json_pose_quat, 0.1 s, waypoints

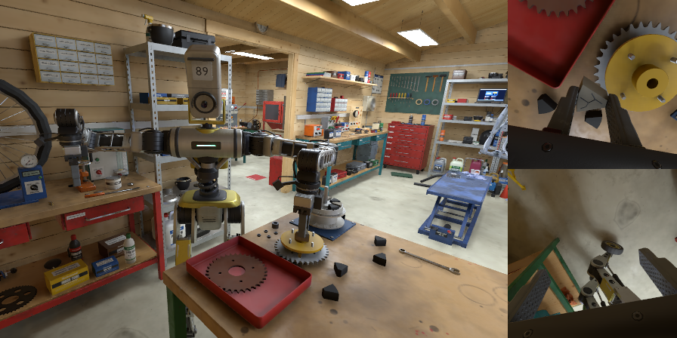R 243 -442 212, 1 0 -100, -86 -50 0, 110. L 496 312 133, -1 0 -100, -89 46 1, 35. Base. Camera 1182 96 500, -96 9 -26, 9 100 3
{"right": {"position": [0.243, -0.442, 0.212], "rotation": [0.001, 0.867, -0.498, 0.003], "gripper": 0.110}, "left": {"position": [0.496, 0.312, 0.133], "rotation": [0.005, 0.518, -0.855, -0.002], "gripper": 0.035}, "base": [0.000, 0.000, 0.000]}

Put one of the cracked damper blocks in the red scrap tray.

{"right": {"rotation": [0.000, 0.866, -0.499, 0.001]}, "left": {"position": [0.525, 0.295, 0.120], "rotation": [0.002, 0.515, -0.857, 0.003], "gripper": 0.001}}
